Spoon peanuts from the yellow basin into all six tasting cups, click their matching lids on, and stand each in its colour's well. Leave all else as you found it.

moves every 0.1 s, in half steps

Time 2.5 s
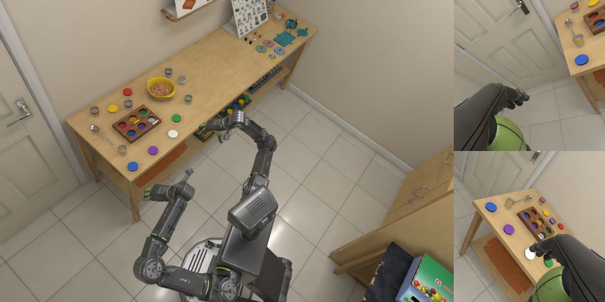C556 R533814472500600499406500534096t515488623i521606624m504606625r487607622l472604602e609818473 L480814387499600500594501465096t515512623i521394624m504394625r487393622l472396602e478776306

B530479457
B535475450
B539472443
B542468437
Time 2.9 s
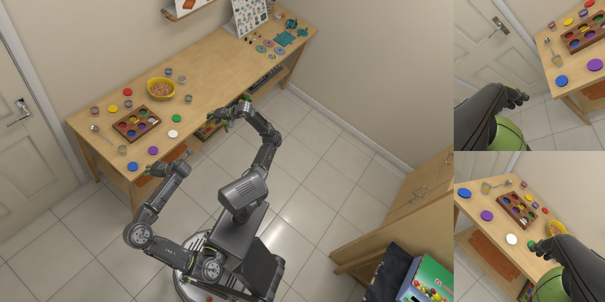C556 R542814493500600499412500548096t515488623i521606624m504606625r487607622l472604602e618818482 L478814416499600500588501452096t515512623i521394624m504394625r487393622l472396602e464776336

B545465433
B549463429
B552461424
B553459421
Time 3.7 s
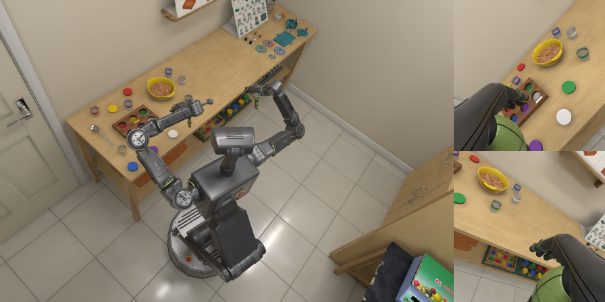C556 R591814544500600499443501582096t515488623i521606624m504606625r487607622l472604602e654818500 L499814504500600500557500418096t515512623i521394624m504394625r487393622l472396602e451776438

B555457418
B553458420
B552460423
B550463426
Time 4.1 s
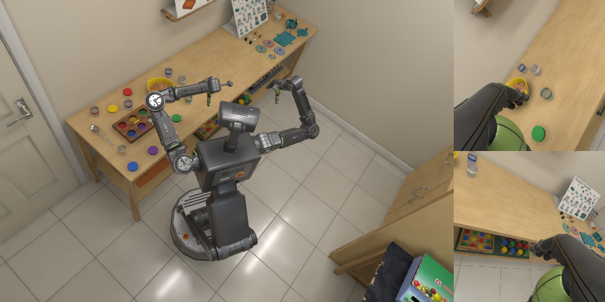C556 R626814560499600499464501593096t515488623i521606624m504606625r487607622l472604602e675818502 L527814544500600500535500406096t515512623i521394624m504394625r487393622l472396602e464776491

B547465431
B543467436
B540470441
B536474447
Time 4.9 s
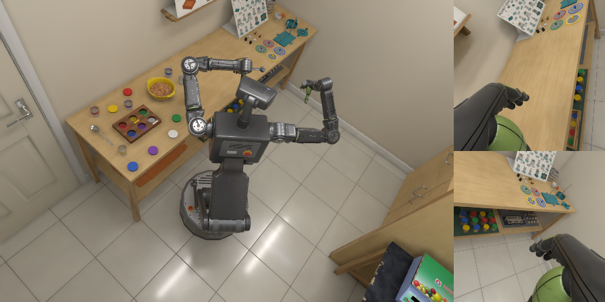C556 R674814568499600499496500600096t515488623i521606624m504606625r487607622l472604602e703817497 L575814584500600500504500400096t515512623i521394624m504394625r487393622l472396602e498776553

B511493485
B505497493
hold
hold
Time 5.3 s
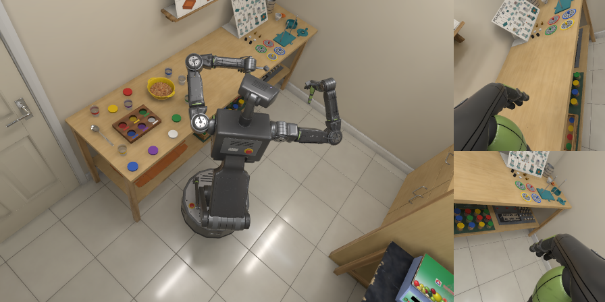C556 R678814568499600499498500600096t515488623i521606624m504606625r487607622l472604602e705817496 L579814586500600500501500400096t515512623i521394624m504394625r487393622l472396602e502776558

hold
hold
hold
hold
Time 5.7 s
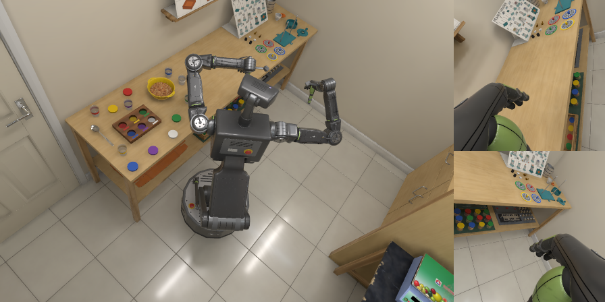C556 R678814568499600500498500600096t515488623i521606624m504606625r487607622l472604602e705817496 L579814586500600500501500400096t515512623i521394624m504394625r487393622l472396602e502776558

hold
hold
hold
Li501500500r500505501
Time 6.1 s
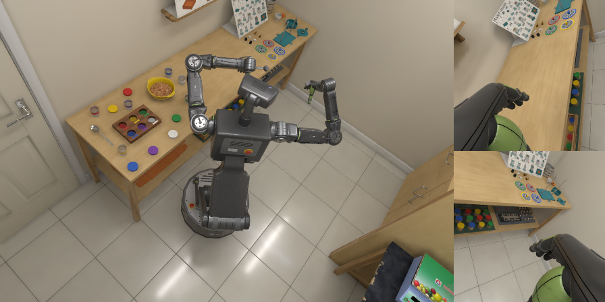C556 R678814568499600500498500600096t515488623i521606624m504606625r487607622l472604602e705817496 L579814586500600500501500400096t515512623i521394624m504394625r487393622l472396602e502776558

Lm501500500r500528499l501515506
Li502500500m502500500r501560478l505546502
Lr502559452l507563477
Lr504534448l506547454
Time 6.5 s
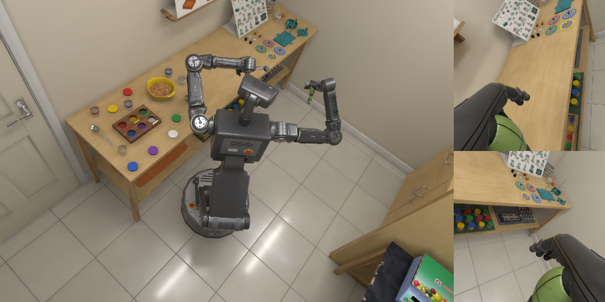C556 R678814568499600500498500600096t515488623i521606624m504606625r487607622l472604602e705817496 L579814586500600500501500400096t515512623i523395624m506394625r488452600l475443603e502776558

Lr502508467l504519458
Ll500500480
Lr500499497l501500496
L488500496500498500500t500491501i501512501m500509500l500499497
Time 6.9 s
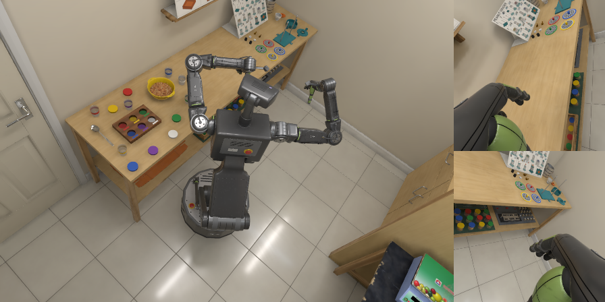C556 R678814568499600500498500600096t515488623i521606624m504606625r487607622l472604602e705817496 L579814586500600500501500400096t515512623i523395624m506394625r490460567l479462563e502776558

L463508491500490500500t500488501i501515501m500512500r500500499
L433514485500480500500t500487501i500513500m500512500
L410520482498474498500t500488500i500511500m500512500
L398522478498472498500t500487500i500512500m500512500e428492468
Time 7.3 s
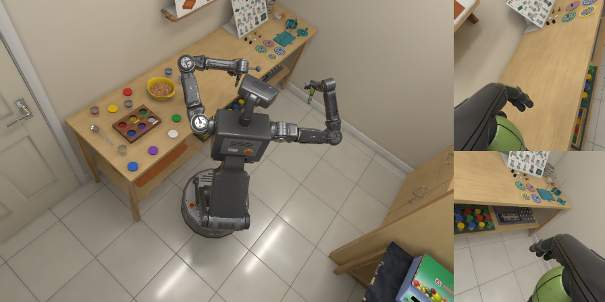C556 R678814568499600500498500600096t515488623i521606624m504606625r487607622l472604602e705817496 L564818583501600500516500401069t515496624i524414625m506410625r490460566l478461560e493778556

L396524478498470500500t500488500i500512500m500512500e427486460
L396522478498470500500t500488500i500512500m500512500e429498460
L398522478498470500500t500489500i500511500m500512500e429498454
L396522478498470500500t500490500i500505500m500511500e430498448
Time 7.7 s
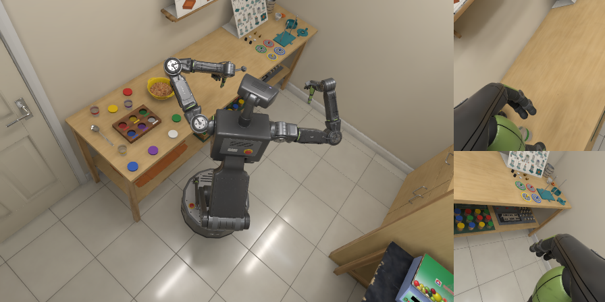C556 R678814568499600500498500600096t515488623i521606624m504606625r487607622l472604602e705817496 L542823579502600499538499408039t515481624i524429625m506426625r490460566l478461560e476776547

L396524478498468500500t500493500i500504500m500505500e432512451
L396524480498468500500t500497500m500504500e434526453
L396524480498470500500t500500499m500501500e434526447
L396524478498470500500t500494499i499504499m500505499r500500499l501500499e438518435
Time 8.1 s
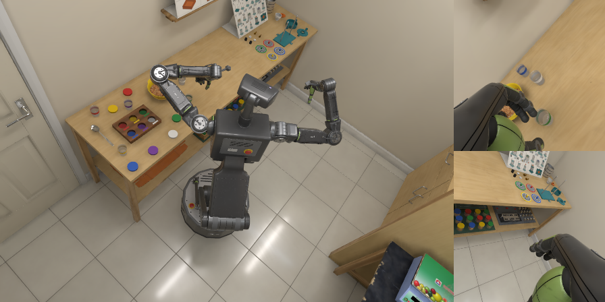C556 R678814568499600500498500600096t515488623i521606624m504606625r487607622l472604602e705817496 L519829575503600499559497419031t515477624i524431625m506431625r490460566l478461560e460781535

L398524478498470500500t500499500i500501500m500501500r499500500l501500500e442526436
L398524478498470500500t500494499i500503499m500503499r500500499l500500499e444544438
L398524478498470500500t500502500i500498500m501498500r500500501l500500501e448550437
L396524476498470500500e453554431
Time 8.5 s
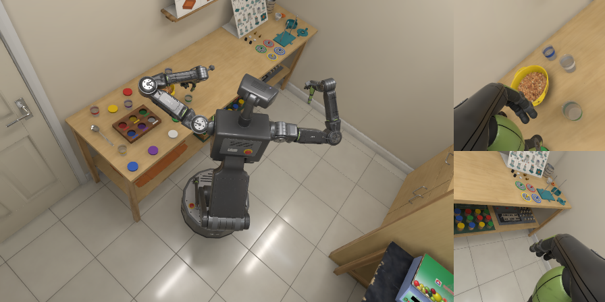C556 R678814568499600500498500600096t515488623i521606624m504606625r487607622l472604602e705818496 L497834570505600498575495435026t515473624i523433625m506432625r490460566l479461560e448789520

L396524474498470502500t500503501e459554430
L399526472498468500500
L401524473500468500500
L399524470500468500500l500500499
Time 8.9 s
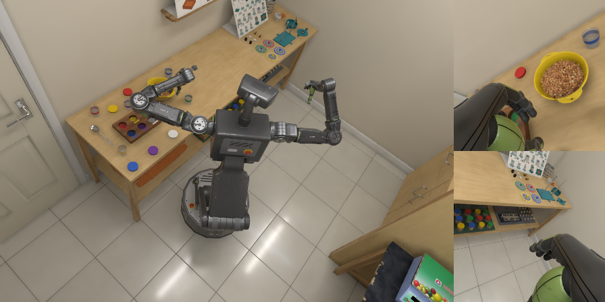C556 R678814568499600500498500600096t515488623i521606624m504606625r487607622l472604602e705818496 L475840564506600499589494454030t515475624i523431625m507431625r490460567l479461560e439802504

L401524469498468500500
L402526467498468500500
L402526465500468500500
L404526463500468500500
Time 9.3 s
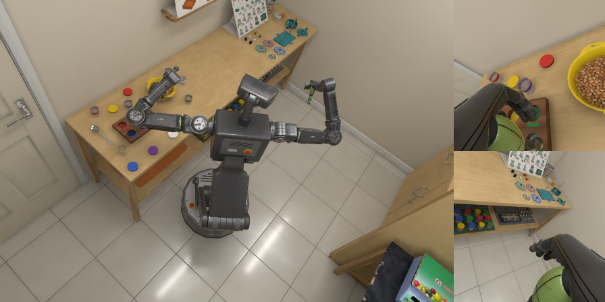C556 R678814567499600500498500600096t515488623i521606624m504606625r487607622l472604602e705818496 L454846557507600500597493477030t515475624i523431625m507431625r490460566l478461559e437815489

L404526461500468500500
L406526461500468500500
L407526459500466500500
L407526457498466500500e508506453
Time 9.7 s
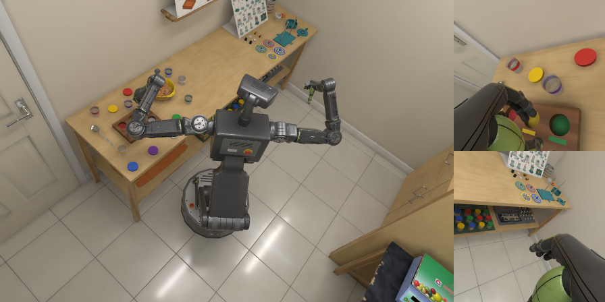C556 R678814567499600500498500600096t515488623i521606624m504606625r487607622l472604602e705818496 L433852548509600501600491502030t515475624i523431625m507431625r490460566l478461559e439822476

L407526455500466500500e509486451
L407526453500466500500
L408524451500466500500
L410526452500468500500
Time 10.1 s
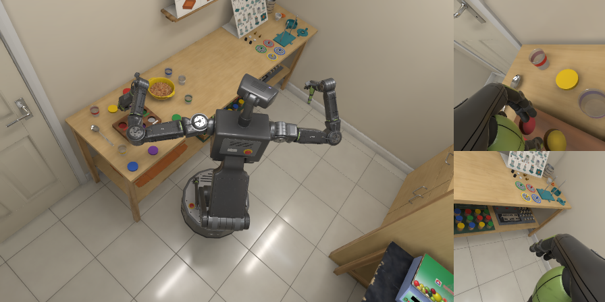C556 R678814567499600500498500600096t515488623i521606624m504606625r487607622l472604602e705818496 L413858537509600504596490527030t515475624i523431625m507431625r490460566l478461559e441821468

L412526452500468500500
L410526452500466500500
L410526452500466500500
L412526452500466500500e497502510
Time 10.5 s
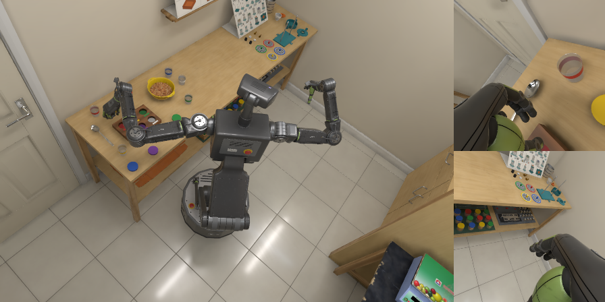C556 R678814567499600500498500600096t515488623i521606624m504606625r487607622l472604602e705818496 L393864526509599506586489550030t515475624i523431625m507431625r490460566l478461559e441821466

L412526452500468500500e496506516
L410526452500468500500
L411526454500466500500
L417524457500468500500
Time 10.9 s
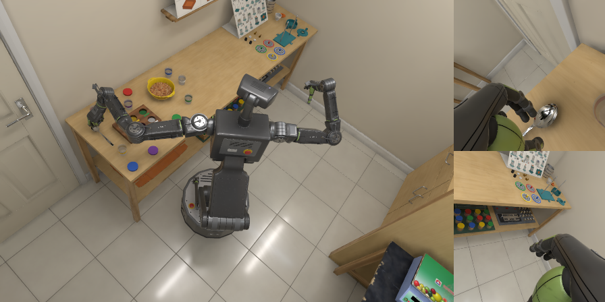C556 R678814567499600500498500600096t515488623i521606624m504606625r487607622l472604602e705818496 L373870515509599508571488570030t515475624i523431625m507431625r490460566l478461559e440820471

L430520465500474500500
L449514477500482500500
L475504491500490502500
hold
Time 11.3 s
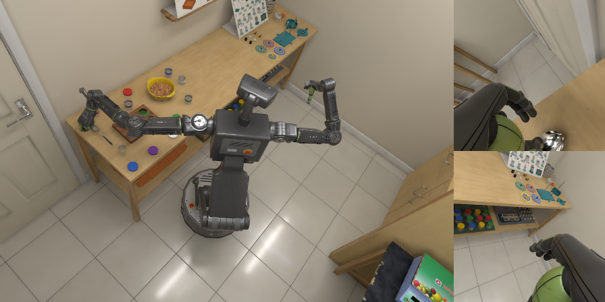C556 R677814567499600500498500600096t515488623i521606624m504606625r487607622l472604602e705818496 L364873511508599510562487577030t515475624i523431625m507431625r490460566l478461559e438818480

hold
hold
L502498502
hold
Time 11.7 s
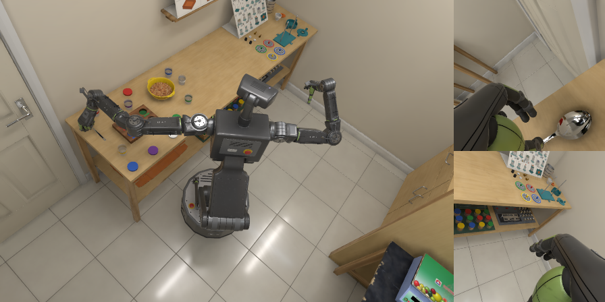C556 R678814567499600500498500600096t515488623i521606624m504606625r487607622l472604602e705818496 L364873511508599510562488577030t515475624i523431625m507431625r490460566l478461559e438818479

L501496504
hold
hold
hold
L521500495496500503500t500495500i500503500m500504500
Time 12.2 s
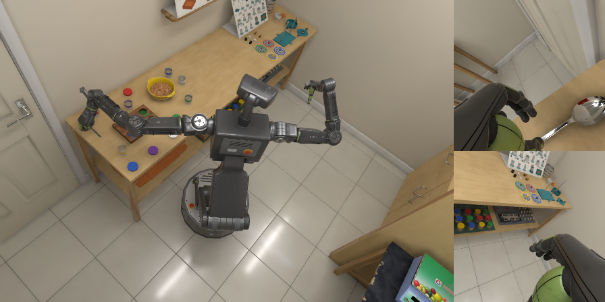C556 R678814567499600500498500600096t515488623i521606624m504606625r487607622l472604602e705818496 L364872511508599510562488577030t515475624i523431625m507431625r490460566l478461559e438818480

L538502487491502509500
L543502481489502511500t500495500i500503500m500504500
L538500485489500511500t500495500i500504500m500504500
L525500491491500505500t500496500m500504500
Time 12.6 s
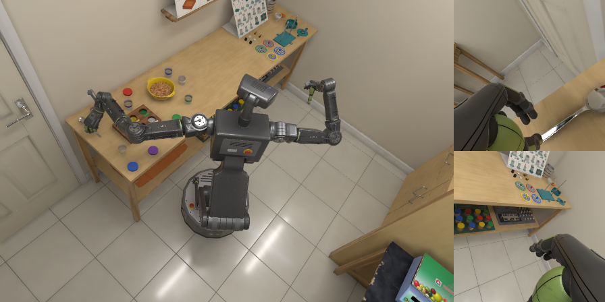C556 R678814567499600500498500600096t515488623i521606624m504606625r487607622l472604602e705818496 L371873508502600503563497577021t515470624i523434625m507435625r490460566l478461559e440820470

Lt500496500i500504500m500505500
Lt500496500i500504500m500505500
Lt500496500m500505500
Lt500496500i500504500m500504500
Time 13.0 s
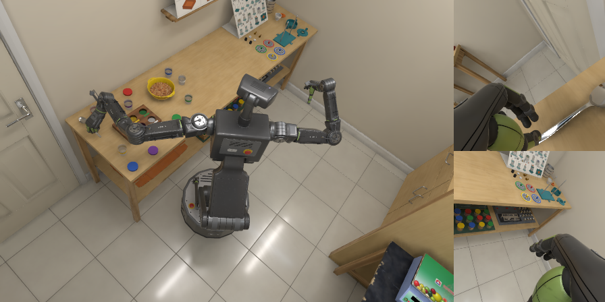C556 R678814567499600500498500600096t515488623i521606624m504606625r487607622l472604602e705818496 L373873507501600500563500577009t515465625i523440625m507442625r490460566l478461559e440820469

Li500504500
Li500504500
Lt500497499i500501500m499502500r500500499
Lt500499500m500501500
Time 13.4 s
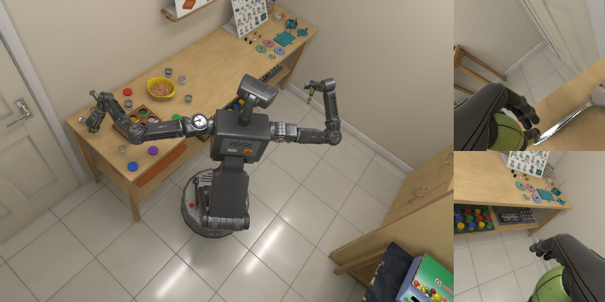C556 R678814567499600500498500600096t515488623i521606624m504606625r487607622l472604602e705818496 L373873507501600500563499577002t515461624i523444625m506445625r490460566l478461559e440820469

Li500501500
hold
hold
L502512502
L502530502
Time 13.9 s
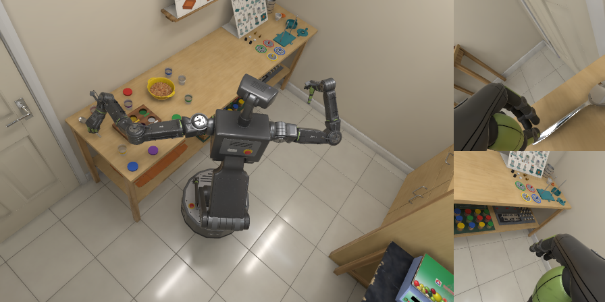C556 R678814567499600500498500600096t515488623i521606624m504606625r487607622l472604602e705818496 L373874507501600500563499577002t515461625i523445625m507445625r490460566l478461559e440820469

R502500502 L500542502
L500544502e501508504
L502538500
L502530500
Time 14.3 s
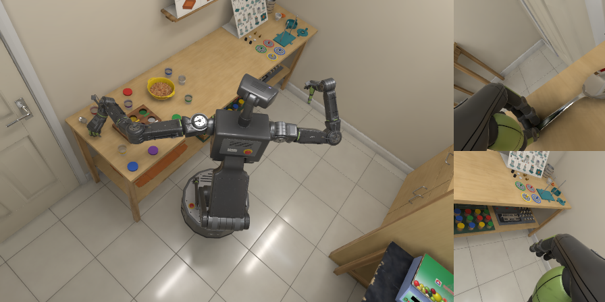C556 R678814567499600500498500600096t515488623i521606624m504606625r487607622l472604602e705818496 L373883507500600501564500577001t515460624i523444625m507445625r490460566l478461559e440821471

L502524498t500501500
L500524498t500502500i500501500m499500500
hold
Lt500503501
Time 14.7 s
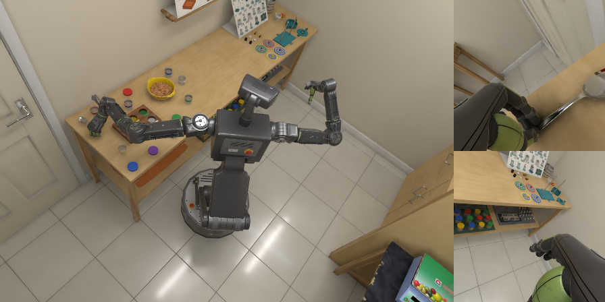C556 R679814567499600500498500600096t515488623i521606624m504606625r487607622l472604602e705818496 L373883507499600501563500577001t515461624i524444625m506445625r490460566l478461559e440820471

Lt500501500
L503516496t501496499i500502499m500502499r500500499l501500499
L507508493t501495499m500503499r500500497l501500497
L512504485
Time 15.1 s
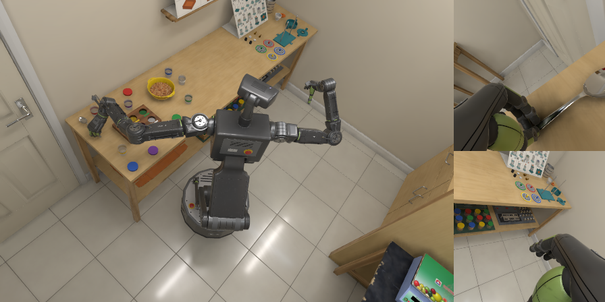C556 R678814567499600500498500600096t515488623i521606624m504606625r487607622l472604602e705817496 L373883507500600501564500577000t516459623i524445625m506445625r490460564l479461557e440821470

L517504478r500500497
L522504473t499495498i499503499r500500497l500500498
L522504473l500500498
L517496478r500500497l500499498
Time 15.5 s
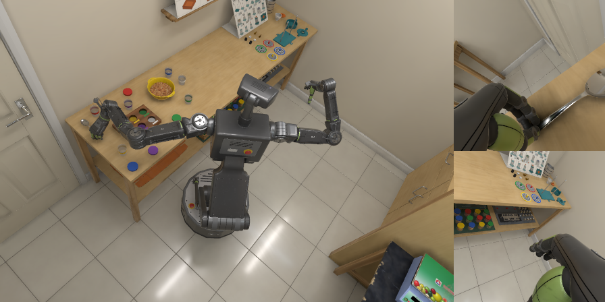C556 R678814567499600500498500600096t515488623i521606624m504606625r487607622l472604602e705818496 L377883502500600501564499577000t517459623i524445625m506445625r490460561l479461555e442822464

L512486483t499496499l501499498
L507472491r500499498l500499498
L504460499t499505502i500498501m500498501r500499501l501500500
L502466500r500500506l500501505
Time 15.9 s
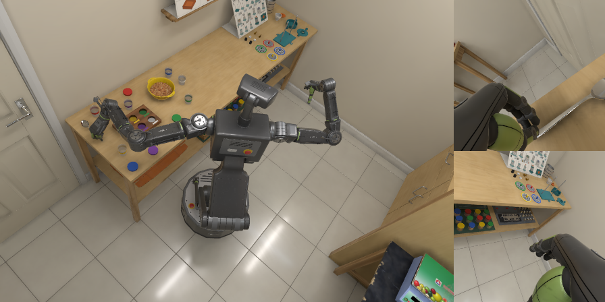C556 R678814567499600500498500600096t515488623i521606624m504606625r487607622l472604602e705818496 L378878500500600501563499577000t515458623i523446624m506447624r490460559l479460553e443821460

L502484502
hold
Lr500500502l500500502
hold
